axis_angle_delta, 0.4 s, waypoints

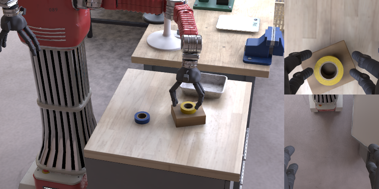R 466 72 291, 0 0 -100, 0 100 0, 126, tips 18 -74 147, 18 74 147, -18 74 147, -18 -74 147. L 405 722 88, 31 0 -95, 0 -100 0, 70, tips 18 43 146, 18 -43 146, -18 -43 146, -18 43 147. Camera 1896 964 1171, -79 -22 -57, -25 97 -3

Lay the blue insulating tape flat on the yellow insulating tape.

right position: 0.0 0.0 0.0
left position: 1.4 -8.3 2.1; rotation: 0.02 1.00 0.00 7.1; gripper: 7.2; thumb: 0.0 0.1 0.0; index: 0.0 -0.1 0.0; middle: 0.0 -0.1 0.0; ring: 0.0 0.1 0.0
